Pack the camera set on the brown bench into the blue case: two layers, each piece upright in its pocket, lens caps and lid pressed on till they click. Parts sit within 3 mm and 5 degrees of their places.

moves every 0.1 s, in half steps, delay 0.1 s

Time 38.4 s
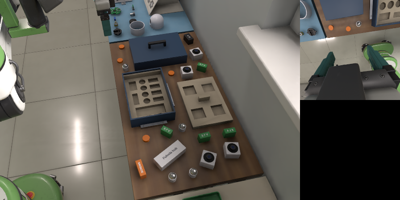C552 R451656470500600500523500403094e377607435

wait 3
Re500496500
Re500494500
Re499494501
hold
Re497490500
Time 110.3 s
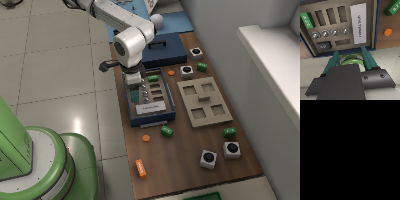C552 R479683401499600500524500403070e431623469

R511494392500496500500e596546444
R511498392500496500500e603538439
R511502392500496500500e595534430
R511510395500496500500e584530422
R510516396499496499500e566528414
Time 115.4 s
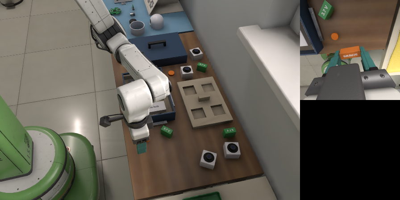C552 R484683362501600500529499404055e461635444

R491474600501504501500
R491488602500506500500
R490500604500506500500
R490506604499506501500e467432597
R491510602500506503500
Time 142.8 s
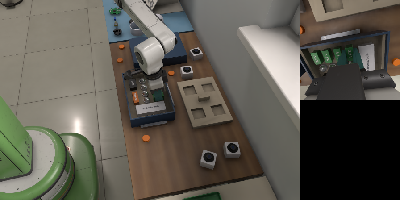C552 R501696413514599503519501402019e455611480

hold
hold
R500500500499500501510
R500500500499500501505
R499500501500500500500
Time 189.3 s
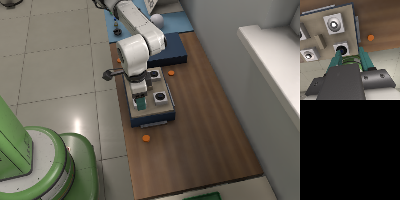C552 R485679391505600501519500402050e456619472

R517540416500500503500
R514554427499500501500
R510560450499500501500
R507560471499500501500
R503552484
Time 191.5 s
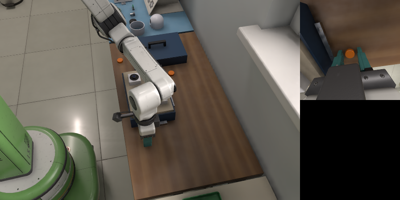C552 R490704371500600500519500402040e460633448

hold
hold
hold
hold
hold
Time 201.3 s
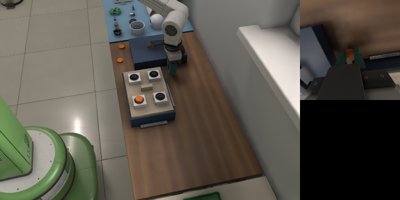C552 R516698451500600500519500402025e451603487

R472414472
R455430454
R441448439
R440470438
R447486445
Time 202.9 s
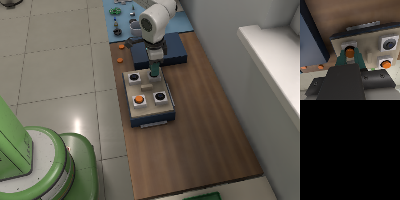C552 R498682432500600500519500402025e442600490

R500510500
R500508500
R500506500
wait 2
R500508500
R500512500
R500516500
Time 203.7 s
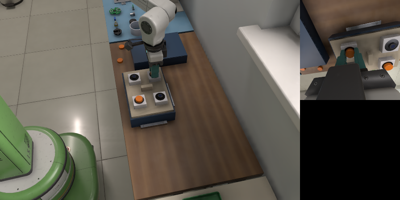C552 R497684432500600500518500402025e442600489

R499518501
R500516500
hold
R500508500
R500500500
R500496500
R500492500
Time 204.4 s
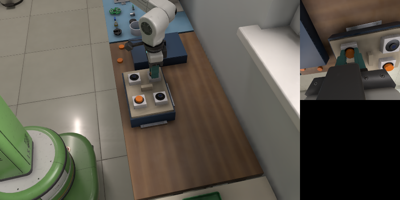C552 R497684432500600500518500402025e442601489

R500490500
hold
hold
hold
R500504500
R499508499500500500510
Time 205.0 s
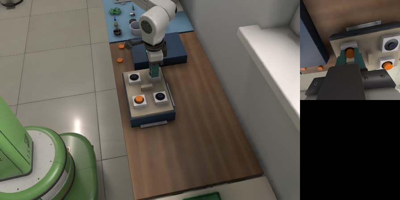C552 R497683432500600500518500402025e442600490

R499508499500500500505
hold
R500500500
hold
hold
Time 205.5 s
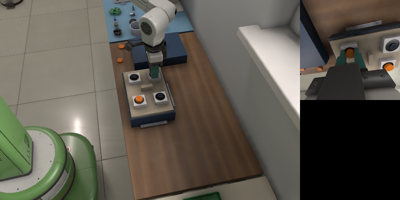C552 R497684432500600500519500402030e442601489

R500498500
R499488501
R497476503
R488468513
R474466525
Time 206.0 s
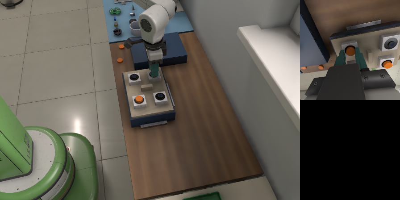C552 R497681433500600500518500402030e442600490

R454478548
R440496564500500500510e429444522
R432514573
R428524575
R428528575
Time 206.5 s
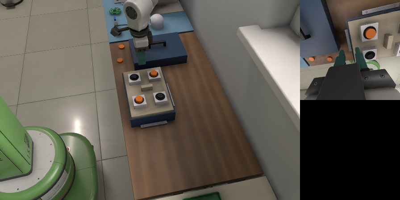C552 R483680448500600500519500402035e427587495

R428530575
R429532576
R432532573e435474485
R444540560e432510468
R460548542e438538458
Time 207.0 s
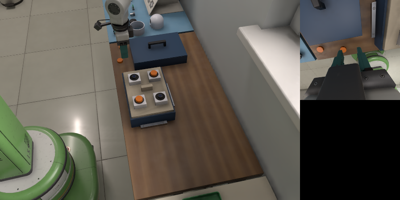C552 R464688467500600500519500402040e407577494

R477550525e464544465
R488542513e482540473
R493530507e486534477
R497518503e488524481
R500508500e494514489
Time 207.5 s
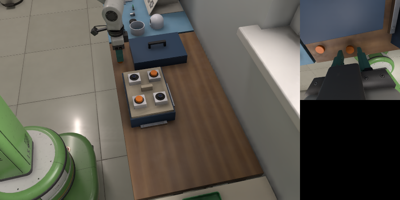C552 R460699473500600500519500402040e397586486

R500502500
hold
hold
R500506500
R499514499
R499518499
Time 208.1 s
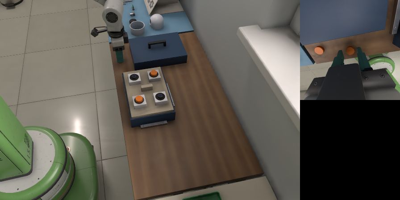C552 R459701473500600500519500402040e397589484

R500518500
R499514501
R500510500
hold
hold
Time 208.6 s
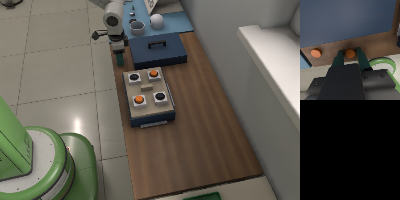C552 R459704473500600500519500402040e398591483

R500498500500500500460
hold
R500500500
hold
hold
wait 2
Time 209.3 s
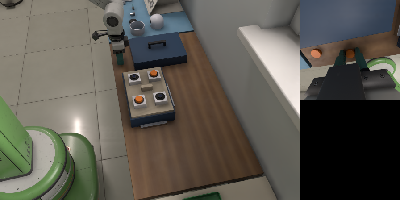C552 R459704473500600500519500402026e398591483

hold
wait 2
R501488499
R503472494
R509456478
R518446459
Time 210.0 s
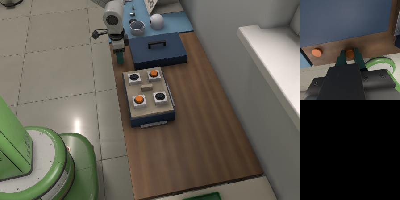C552 R460701472500600500519500402025e397589484

R526442438
R533444422
R536446414
R538446413
R539448411
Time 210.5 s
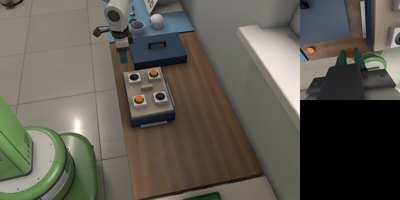C552 R467687455500600500519500402025e399590484

R538454413
R535468419
R529484429
R523504448
R515516465
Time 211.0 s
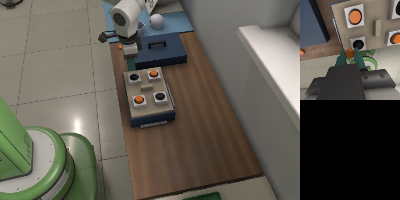C552 R476677434500600500519500402025e411602483

R509520481
R504516493
hold
R499502499
hold
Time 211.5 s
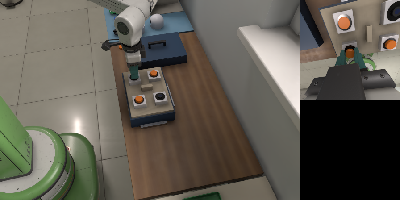C552 R478681429500600500519500402025e415607480

hold
R500504500500498500500
R500508500
R500512500e495508493
R500512500
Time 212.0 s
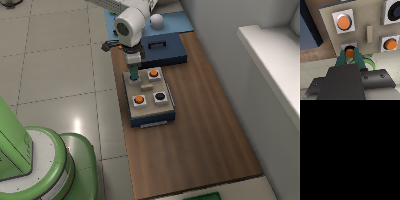C552 R478682429500600500519500402025e414608480

R500508500
R500506500
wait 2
R500508500
R500512500
R500516500
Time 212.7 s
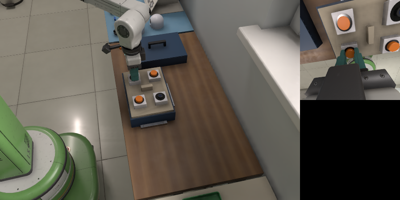C552 R478684429500600500519500402025e414608479

R500518500
R500516500
hold
R500508500
R500502500
R500496500
R500492500
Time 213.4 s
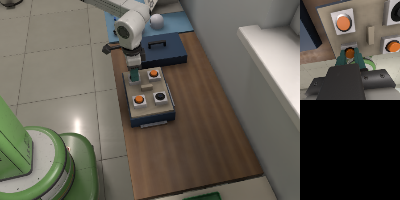C552 R478684429500600500519500402025e414609479

R500492500
hold
hold
R500504500
R500508500500500500510
R500506500500500500505
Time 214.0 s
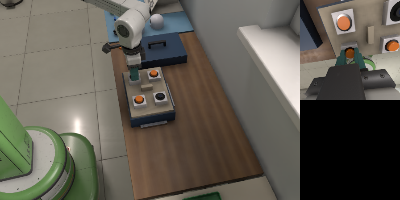C552 R478684429500600500519500402025e414608479

hold
hold
hold
hold
R500498500
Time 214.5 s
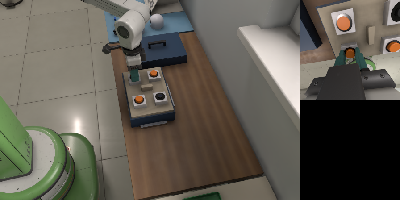C552 R478684429500600500519500402030e414608479

R499486501
R499474504
R493468520
R487468542500500500510
R480480571e456446519
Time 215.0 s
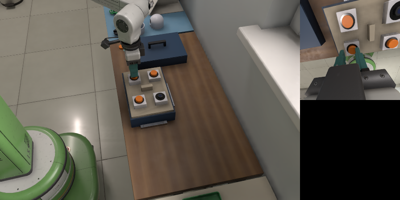C552 R477679432500600500519500402030e413606481

R475498593
R472512606
R470518608
R469520609
R469522609
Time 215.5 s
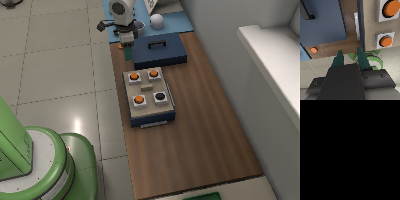C552 R471680457500600500519500402040e401590486

R470522608
R469522606
R470520605
R471522601
R477532579
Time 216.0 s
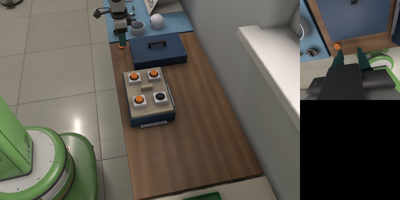C552 R463686486500600500519500402040e395580487

R484544553
R493548526
R498546509
R500534500
R500522500
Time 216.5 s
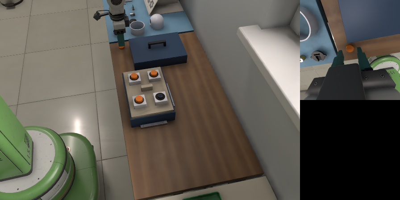C552 R460698496500600499519499402040e397584486

R500510500
hold
hold
R500506500
R500514500
R500518500
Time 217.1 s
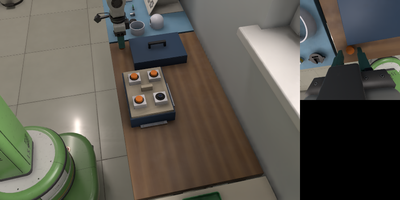C552 R460700496500600500519500402040e398587486

R500518500e498522487
R499514499e493524483
R499508499e495522485
R500504500e495512490
hold
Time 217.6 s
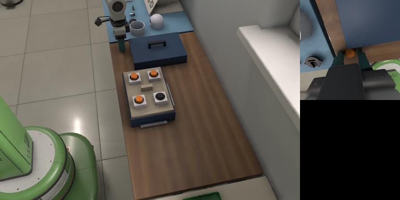C552 R460704496500600500519500402040e398592483

hold
R501498499500502500460
hold
R500500500
hold
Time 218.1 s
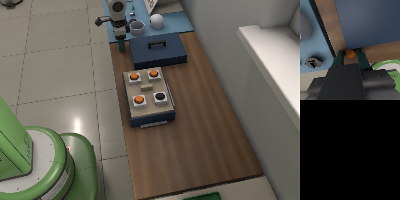C552 R460704496500600500519500402035e398592483

hold
hold
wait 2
R500486500
R500470500
R501444499
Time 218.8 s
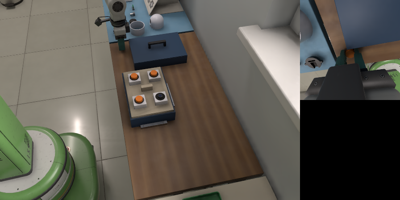C552 R460703496500600500519500402025e397592483

R503426494
R509430478
R518448459
R533466433
R542476411
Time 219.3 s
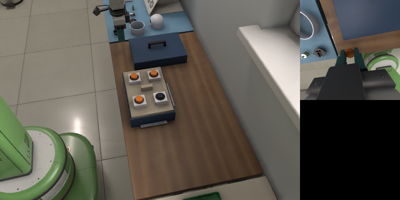C552 R462688491500600500519500402025e393583485

R546480401
R547480400
R548480398
R548480398
R547480400
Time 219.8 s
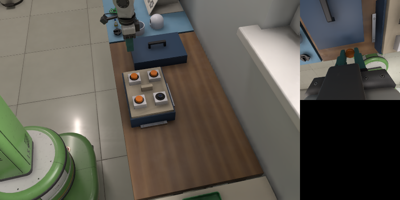C552 R474682466500600500519500402025e400590485

R547480400
R547482400
R548486398
R547490397
R547494397
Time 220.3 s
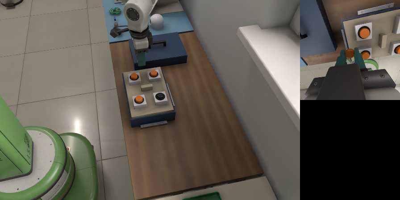C552 R488677437500600500519500402025e422608482

R548496398
R547496400
R543498407
R537502420e558552439
R527512443
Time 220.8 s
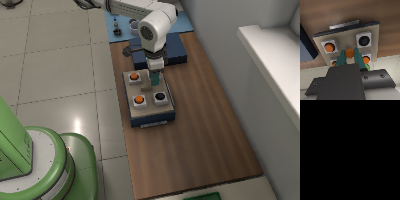C552 R499676413500600500519500402025e439621471

R518522462
R509522481
R502518491
hold
hold
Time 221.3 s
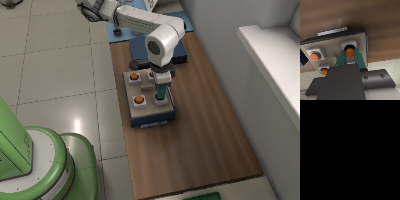C552 R503681404500600500519500402025e445627464

hold
hold
R501504501500498500500
R501508501
R500510500
R500510500
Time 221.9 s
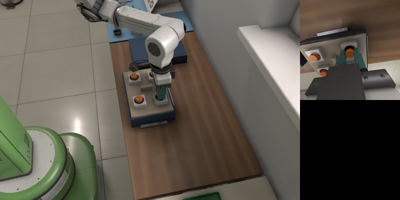C552 R503682404500600500519500402025e445627464

R500510500
R500508500
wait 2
R500508500
R500512500
R500516500
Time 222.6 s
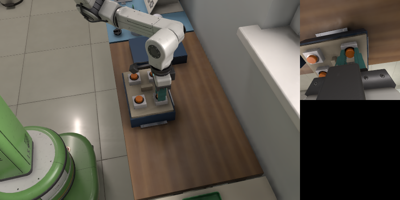C552 R503684404500600500519500402025e445627463

R499518501
R500516500
hold
R500506500
R500500500
R500494500
R500490500
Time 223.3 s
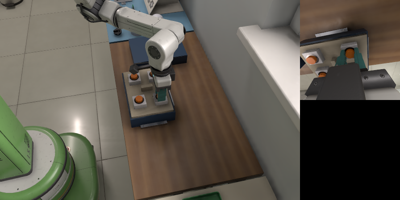C552 R503684404500600500519500402025e445627464

hold
R500496500
hold
hold
R500504500
R500510500500500500510
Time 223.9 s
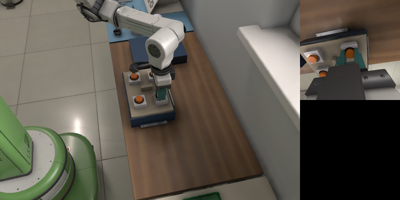C552 R503683404500600500519500402025e445627464

R500508500500500500505
hold
hold
hold
hold
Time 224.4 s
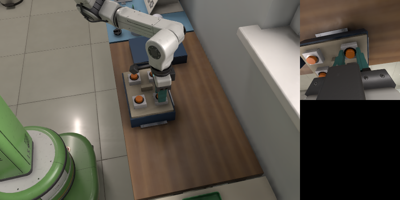C552 R503684404500600500519500402030e445627464

R499498499
R500488500
R499474504
R500466521
R499466543500500500497
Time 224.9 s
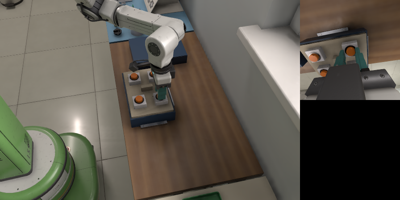C552 R503681405500600500519500402030e445627464

R498478571
R498492595e457460548
R499500609e450456547
R498500611e450454544
R496500612e454454539
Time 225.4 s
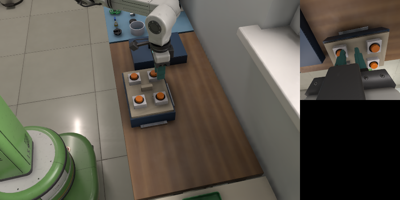C552 R503677427500600500519500402027e437618475

R498500613
R498502613
R498504613
R499506612
R499508609
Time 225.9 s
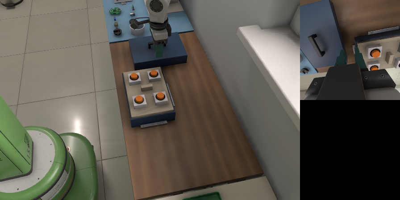C552 R502678460500600499519500402027e424605485

R498506601
R496506588
R497512567
R498516547
R502516528
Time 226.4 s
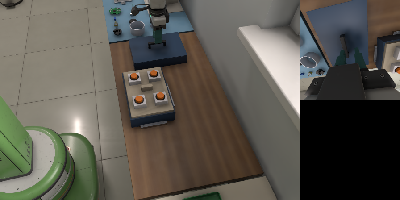C552 R502681480500600499519499402027e422601487

R501512514
R499508504
hold
R500500500
hold
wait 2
